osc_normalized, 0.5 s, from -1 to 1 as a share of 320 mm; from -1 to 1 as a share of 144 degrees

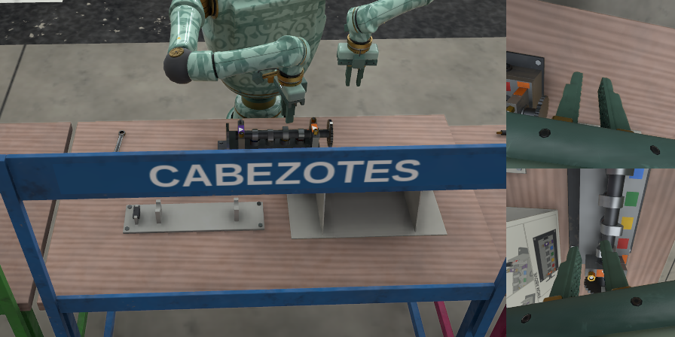R 472 -101 208, -1 0 -100, -100 3 1, 23. L 377 149 191, -1 0 -100, 36 93 -1, 20. Base. Camera 1720 -679 1359, -66 25 -70, 35 94 1

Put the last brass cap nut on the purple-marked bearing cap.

[-0.109, -0.443, -0.085, 0.008, -0.001, 0.326, 0.58, 0.113, -0.167, 0.002, 0.003, 0.001, 0.314, 0.63, 0.000, 0.000, 0.000]
